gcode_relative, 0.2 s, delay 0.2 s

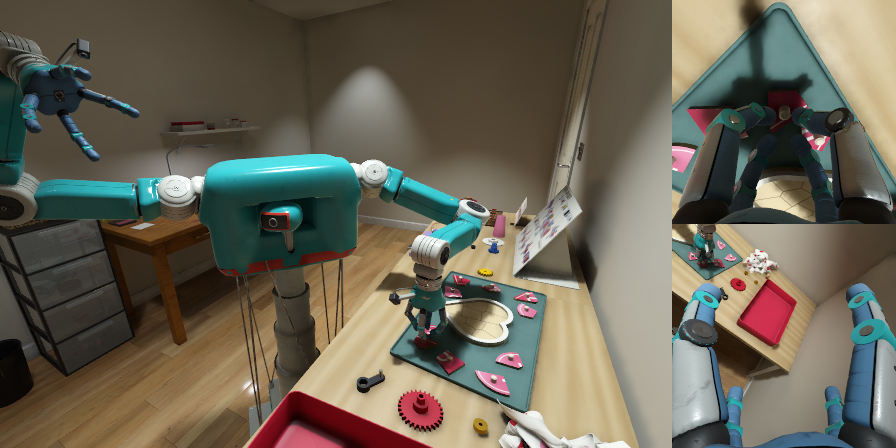R 299 -334 579, 58 63 -53, 68 -72 -12, 126, tips 0 -73 123, 72 0 123, 0 72 123, -72 0 123. L 369 282 53, 0 0 -100, -73 -69 0, 24, tips 0 19 123, 19 0 123, 0 -19 123, -19 0 123. Base. Camera 926 -108 570, -90 27 -33, 30 95 -4

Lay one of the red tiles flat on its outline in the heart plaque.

T2 G91 G1 X-0.3 Y0.0 Z-9.0 A0.0 B0.0 C0.0 S11.4
T2 M100 (thumb) 0.0 -3.1 0.1
T2 M100 (index) -2.4 0.0 0.1
T2 M100 (middle) 0.0 2.3 0.1
T2 M100 (ring) 2.3 0.0 0.1
